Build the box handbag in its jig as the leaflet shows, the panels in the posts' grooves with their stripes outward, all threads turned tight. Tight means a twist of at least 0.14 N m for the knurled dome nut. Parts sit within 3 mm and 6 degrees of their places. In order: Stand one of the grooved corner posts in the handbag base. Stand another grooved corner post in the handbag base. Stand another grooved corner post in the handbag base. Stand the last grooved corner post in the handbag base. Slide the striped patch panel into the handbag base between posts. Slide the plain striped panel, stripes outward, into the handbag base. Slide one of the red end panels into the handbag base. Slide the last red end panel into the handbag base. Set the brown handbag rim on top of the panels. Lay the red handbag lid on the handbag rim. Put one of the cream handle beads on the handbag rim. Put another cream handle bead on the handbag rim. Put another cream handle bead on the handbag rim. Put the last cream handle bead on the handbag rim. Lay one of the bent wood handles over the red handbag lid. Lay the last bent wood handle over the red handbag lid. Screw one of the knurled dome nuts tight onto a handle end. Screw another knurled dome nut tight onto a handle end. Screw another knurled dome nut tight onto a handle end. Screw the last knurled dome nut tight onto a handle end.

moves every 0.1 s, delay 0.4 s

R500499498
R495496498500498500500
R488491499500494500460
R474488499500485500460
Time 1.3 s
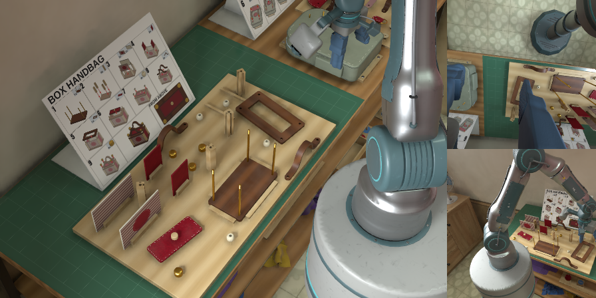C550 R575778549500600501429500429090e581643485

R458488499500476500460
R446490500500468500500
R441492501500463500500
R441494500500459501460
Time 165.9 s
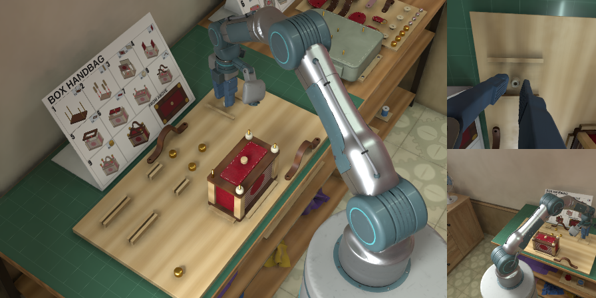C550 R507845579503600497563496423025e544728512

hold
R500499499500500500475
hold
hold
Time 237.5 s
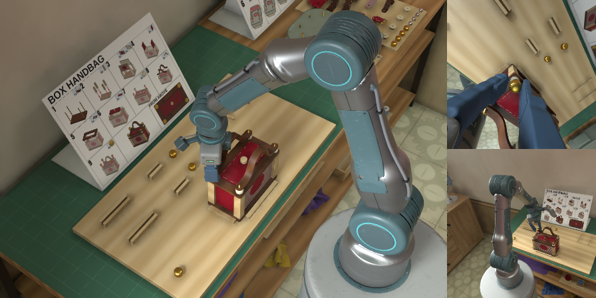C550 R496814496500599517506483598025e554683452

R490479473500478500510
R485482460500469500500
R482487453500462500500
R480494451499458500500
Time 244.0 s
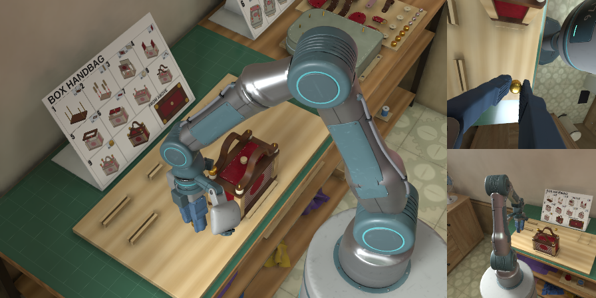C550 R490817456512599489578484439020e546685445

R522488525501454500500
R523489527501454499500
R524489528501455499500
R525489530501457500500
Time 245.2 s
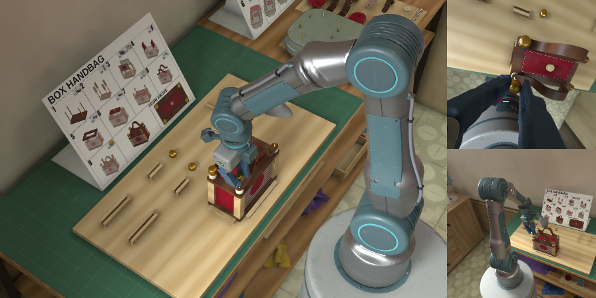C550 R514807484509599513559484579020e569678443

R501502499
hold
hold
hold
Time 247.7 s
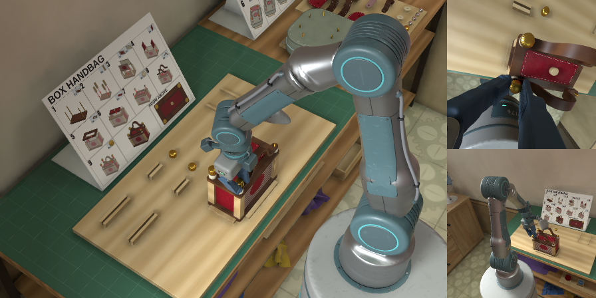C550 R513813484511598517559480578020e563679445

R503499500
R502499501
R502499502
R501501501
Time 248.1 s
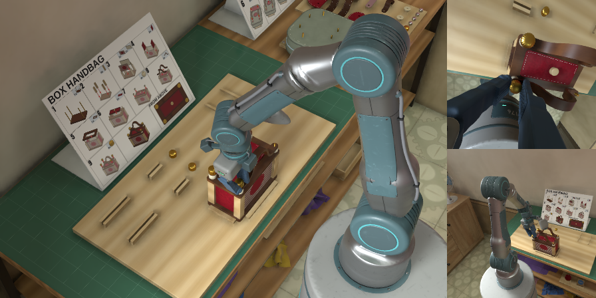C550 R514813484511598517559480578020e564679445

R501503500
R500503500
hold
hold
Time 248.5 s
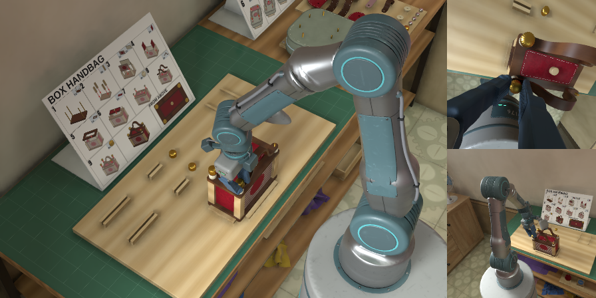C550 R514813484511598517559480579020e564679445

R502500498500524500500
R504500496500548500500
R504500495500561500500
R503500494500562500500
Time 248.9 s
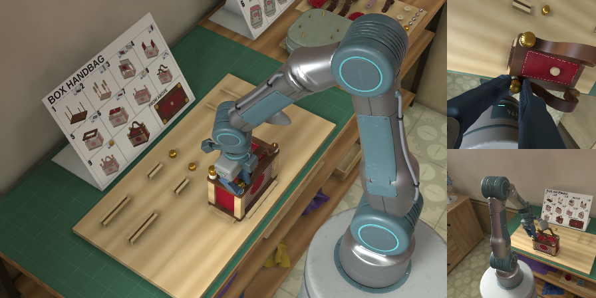C550 R514814484511598517559480578020e563680445

R501500494500562500500
R500500494500563500500
R498500494500563500500
R497500494500563500500
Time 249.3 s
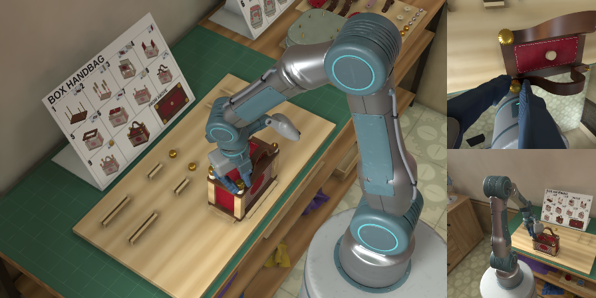C550 R515814482518598507594480529020e559681448

R496500495500562501500
R495500496500562501500
R494500498500563501500
R493500499500563500500
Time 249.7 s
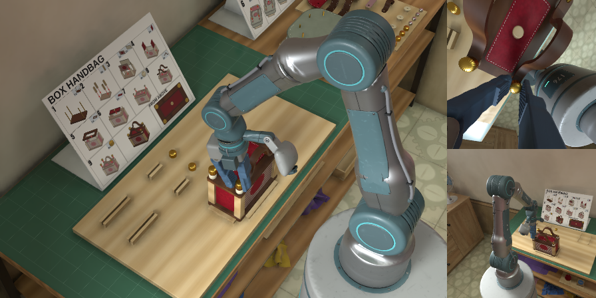C550 R515814480517598490583480448020e559682452

R493500501500563501500
R494500502500562501500
R494500503500562501500
R495500505500562501500
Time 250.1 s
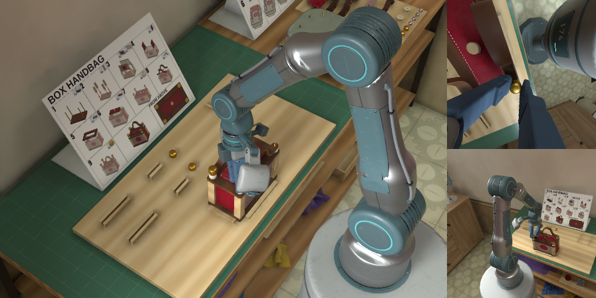C550 R513814478503598481514481403020e562681452

R496500506500563501500
R497500507500562501500
R499500507500557501500
R500500506501551501500
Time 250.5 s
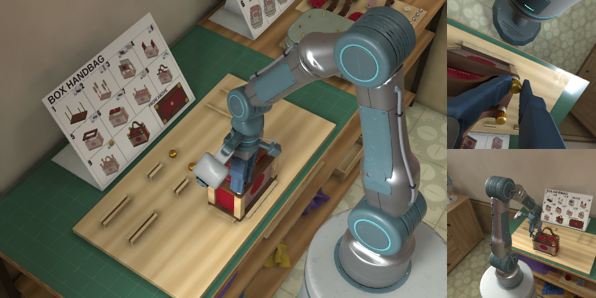C550 R510814479487598485435480426020e568679449

R501500506501547500500
R502500505500545500500
R503500505500544501500
R503500504500544501500
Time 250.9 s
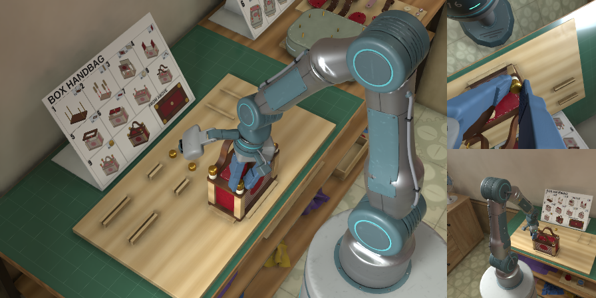C550 R509814481480598499402480497020e571678445

R504500504501544501500
R504500503501544500500
R505500503500547500500
R506500502500551501500
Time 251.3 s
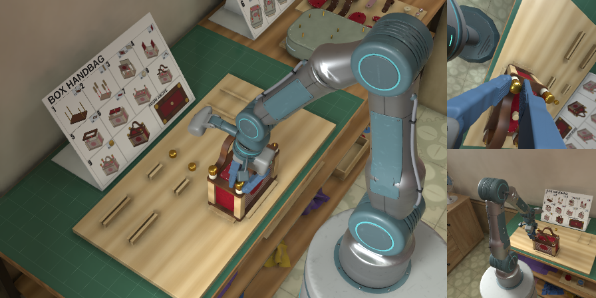C550 R509814483483598511419479555020e571678443

R505500501500544501500
R503500501501525500500
hold
hold
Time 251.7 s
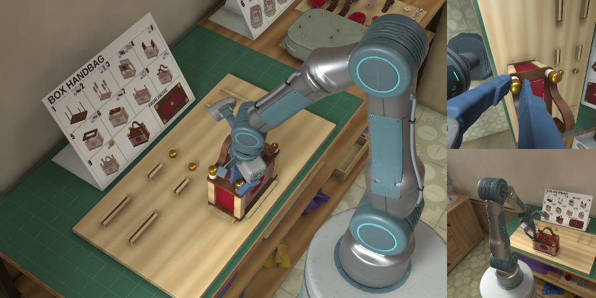C550 R511814484493598519468480592020e569678443

hold
R501500500500500500510
R501500500500500500505
hold
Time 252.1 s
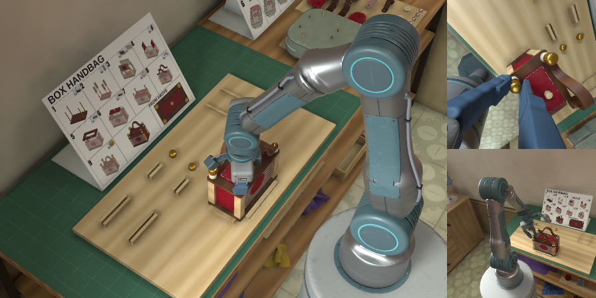C550 R512814485499598521498479598020e567678444

hold
R501499499
hold
R500498500499496500500
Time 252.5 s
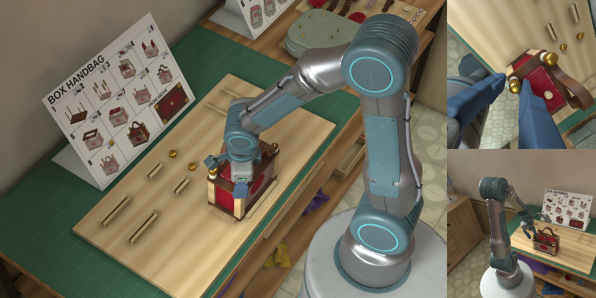C550 R512814485499598521498479598028e567678444

R499495500497489500500
R498493500496477500500
R497494499497462499500
R496496498499452500500
R495498497500448500500
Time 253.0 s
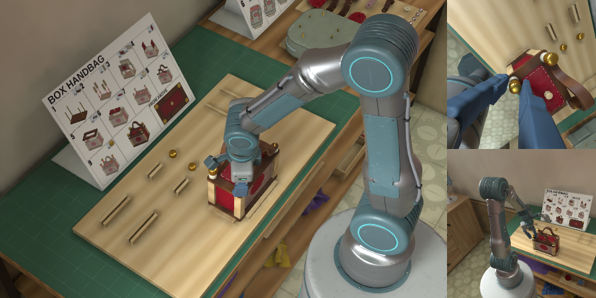C550 R512814485498598520495480598025e568678444

R496498496500448501500
R497497495500449500500
R498496494500449501500
R499496493500447500500
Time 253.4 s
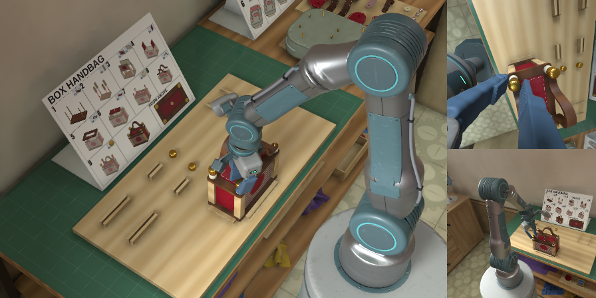C550 R510812484491599514445484582025e571678443

R501497493500445500500
R501499493500444500500
R503499493499442500500
R504499493499441500500
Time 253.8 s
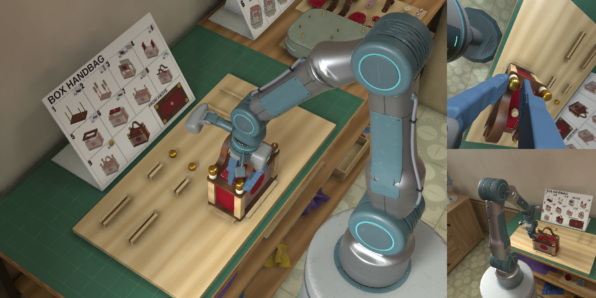C550 R508812482484599505405483526025e572678444

R505499494499441500500
R507500495500441500500
R507499497500441500500
R508499497500441500500
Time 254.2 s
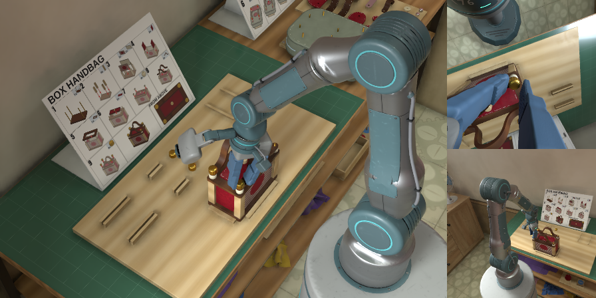C550 R509811480486599493415484450025e570678446

R508499499500442499500
R508499501500442499500
R507499502500441499500
R507500503500441499500
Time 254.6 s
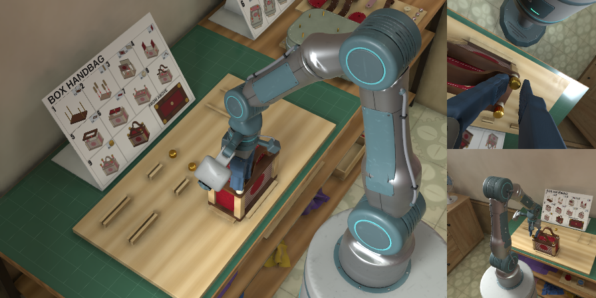C550 R511811478496599485479485403025e566679449

R506502504500441499500
R505503506500442500500
R503501506500442500500
R503499506501442500500
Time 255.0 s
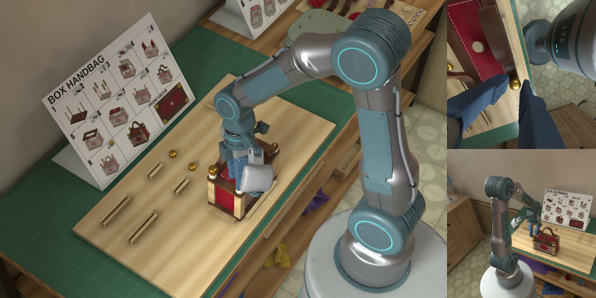C550 R514811479508599488556485419025e563680449

R501499506501442500500
R500500507501442500500
R498501507501441499500
R497501504501449500500
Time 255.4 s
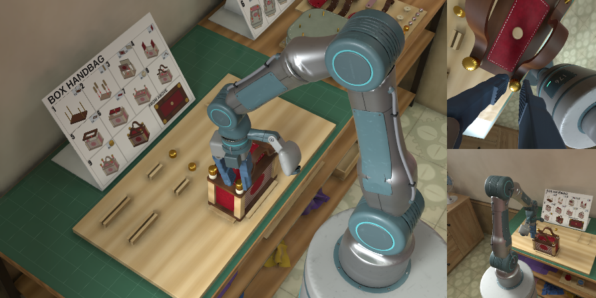C550 R515812481515599498598485486025e562680448

R497502501500464500500
R498502500500480500475
hold
hold
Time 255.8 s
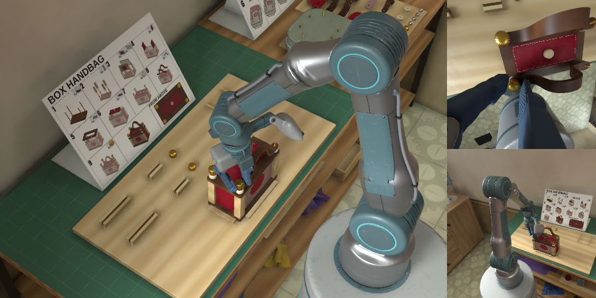C550 R515813484512599511577484561025e564679446

hold
R501499500500500501500
hold
R502499499500513501500
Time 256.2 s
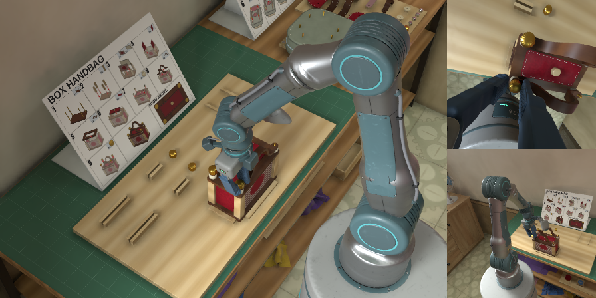C550 R514814484510599513559484579021e564679446

R503499497500536500500
R504499495500554500500
R503499494500561500500
R502499493500562501500
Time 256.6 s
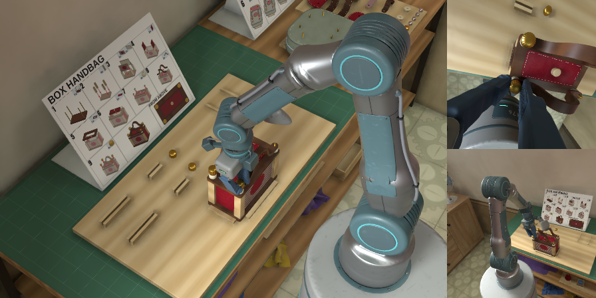C550 R514814484509599514560484578020e564679446

R501499493499562501500
R499499494499562501500
R498499494499562500500
R497499495500562500500
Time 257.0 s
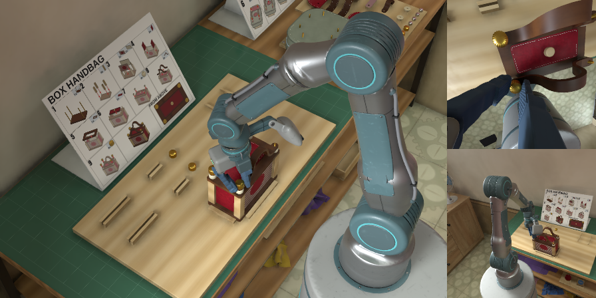C550 R515814482516599504597484518020e561680448

R496499496500562501500
R495499497500562501500
R494499499500562501500
R494499500501562500500
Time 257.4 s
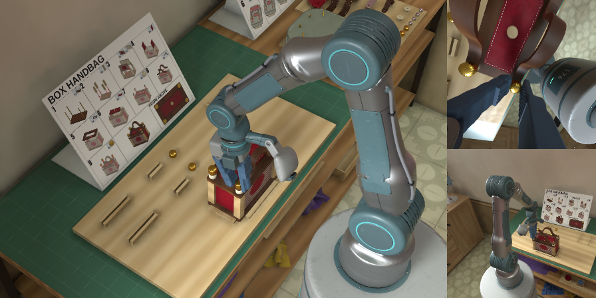C550 R514814480513599490577484438020e561681451

R494499502501562500500
R494499503501561501500
R495499504501561501500
R496499506501562501500
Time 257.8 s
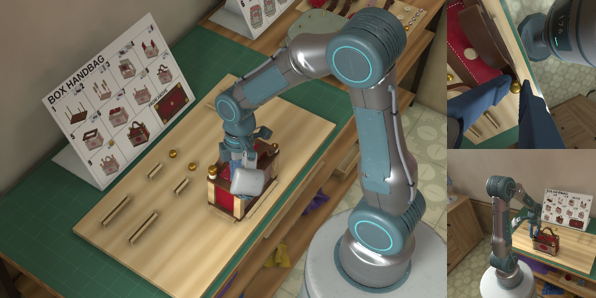C550 R512814478500599484502484401020e564680451

R497499507501562501500
R499499507501560501500
R500499507501556501500
R501499506501552501500
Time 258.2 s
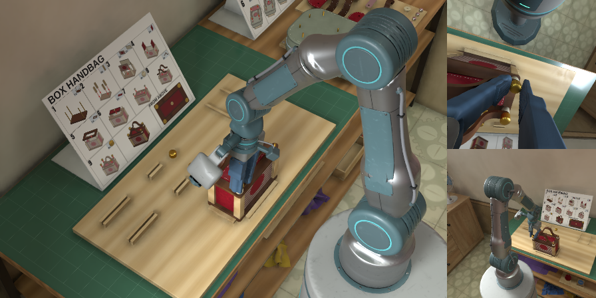C550 R510814479489599489427484434020e568679448

R502499505501550500500
R503499505500550500500
R504499504500550500500
R504499504500550501500
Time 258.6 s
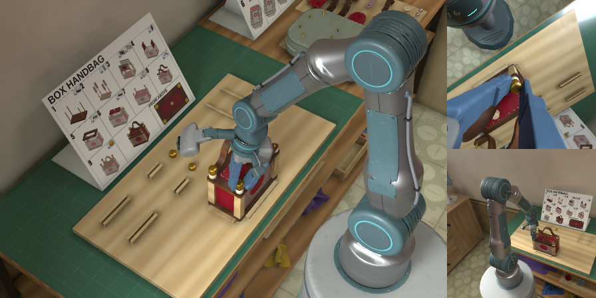C550 R509814482484599502402483508020e570678445

R505499503500550500500
R506499502500552500500
R506499501500552500500
R504499501500537500500
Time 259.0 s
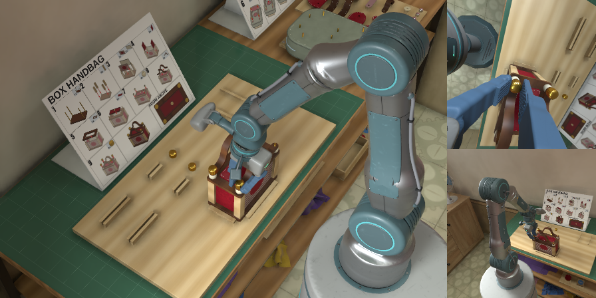C550 R510814484488599512430483569020e570678444

hold
R501499500500503500500
hold
hold
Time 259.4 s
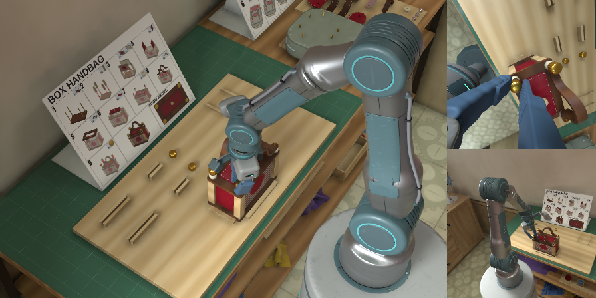C550 R512814484498599517492483598020e567678444

R500499500500500500510
R501499500500500500506
hold
hold
R500498500500497500500
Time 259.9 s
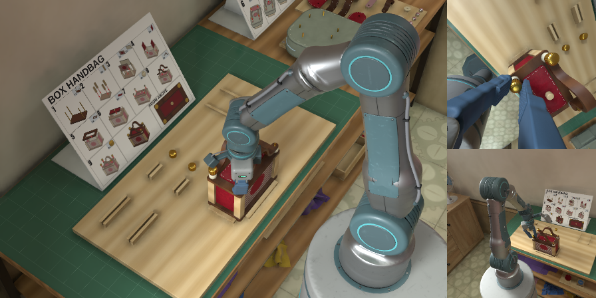C550 R512814484499599517498483599020e567679444

R499496500500490500500
R498495500500477500500
R497496499500462500500
R496497498500452500500
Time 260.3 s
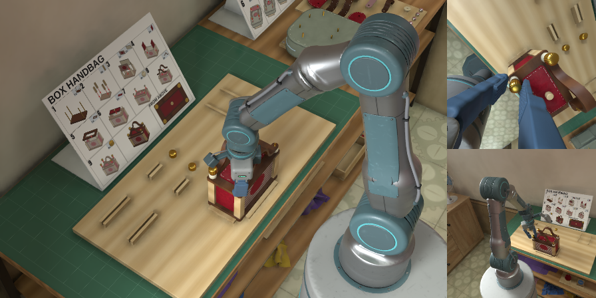C550 R512814485499599517497483599026e567679444

R496498497500448501500
R496498496500448501500
R497497495500448500500
R498495494500449500500
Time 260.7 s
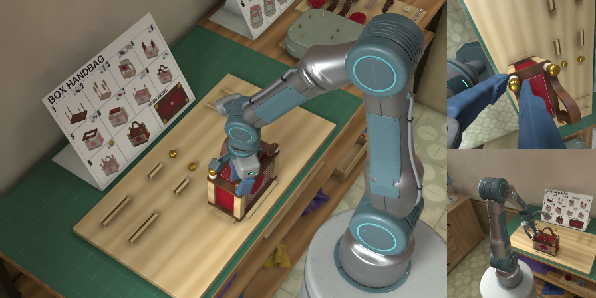C550 R510813485492599515453483587026e569678444

R499495494500447500500
R500497493499446500500
R501499493499444500500
R503500492499442500500
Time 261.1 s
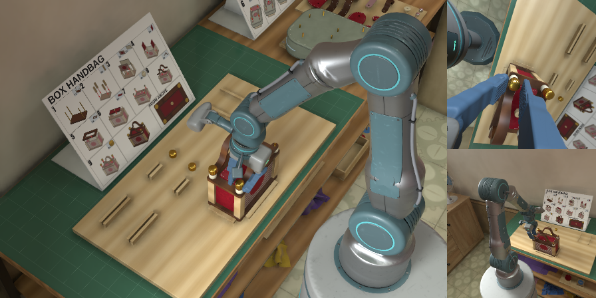C550 R509812483485599506407484534026e571678444

R505499493500441500500
R506499494500441500500
R506499495499441500500
R507499496499441500500
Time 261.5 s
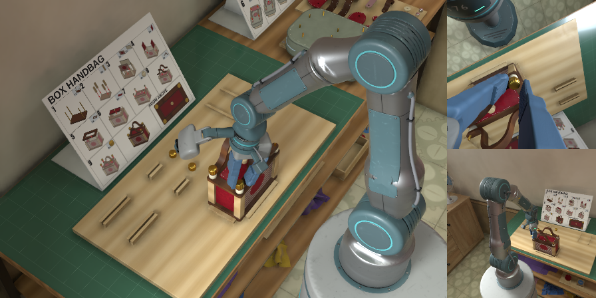C550 R509812480485599494410484460026e570678446

R508499498500441499500
R508499499500441499500
R507499501500441499500
R507500502500441500500
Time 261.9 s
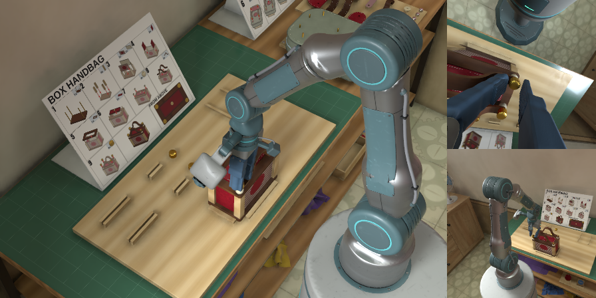C550 R511812478494599485469484406026e567679449

R507501503500442500500
R507502504500442499500
R505502505500442499500
R503501506500441499500
